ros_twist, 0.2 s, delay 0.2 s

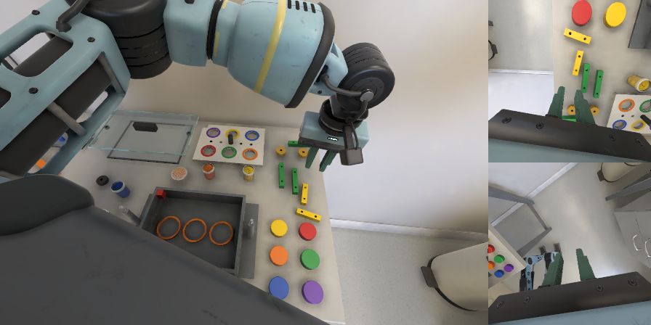R 373 -367 182, 0 0 -100, 0 -100 0, 26. L 519 -11 67, 0 1 -100, -13 99 1, 20. Base. Camera 209 30 431, 55 24 -80, 40 -91 0

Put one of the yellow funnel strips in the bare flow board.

right_twist: {linear: {x: 0.000, y: 0.000, z: 0.000}, angular: {x: 0.00, y: 0.00, z: 0.00}}
right_gripper: {position: 0.026}
left_twist: {linear: {x: -0.162, y: -0.002, z: -0.009}, angular: {x: -0.02, y: 0.03, z: 0.07}}
left_gripper: {position: 0.020}
cmd_vel: {linear: {x: 0.000, y: 0.000}, angular: {z: 0.00}}
